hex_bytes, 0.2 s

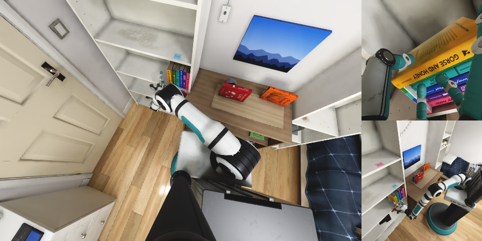R -117 846 668, 30 14 94, 95 0 -30, 50, tips 0 -32 146, 109 -35 133, 19 28 146, -20 27 146, -108 -35 133. Base. Camera 904, 0 93 36, 100 0 0

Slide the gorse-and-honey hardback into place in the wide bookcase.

77175D85084D7957EFAEC8008008008008008008008008008008008007FF8047F4800800800
